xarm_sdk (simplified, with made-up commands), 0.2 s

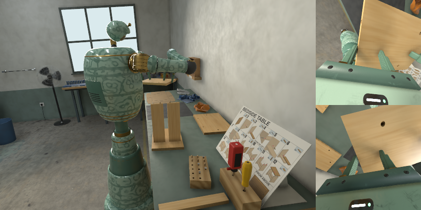R 431 -133 1157, -4 22 -97, -20 95 23, 62. L 382 68 1159, 4 -24 -97, 21 -95 25, 63. Base. Camera -731 -1011 1443, 71 62 -32, 64 -77 -7
right.set_servo_cartesian([431.1, -132.8, 1156.9, 166.9, 0.2, -168.0])
right.set_gripper_position(480)
left.set_servo_cartesian([382.3, 68.0, 1159.2, 165.7, 0.6, 12.2])
left.set_gripper_position(484)
base.move(0.0, 0.0, 0.0)

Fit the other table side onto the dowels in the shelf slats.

right.set_servo_cartesian([416.1, -92.6, 1165.3, 164.1, 0.0, -173.0])
right.set_gripper_position(457)
left.set_servo_cartesian([392.1, 93.6, 1167.7, 163.5, 0.5, 6.7])
left.set_gripper_position(465)
base.move(0.0, 0.1, 0.0)
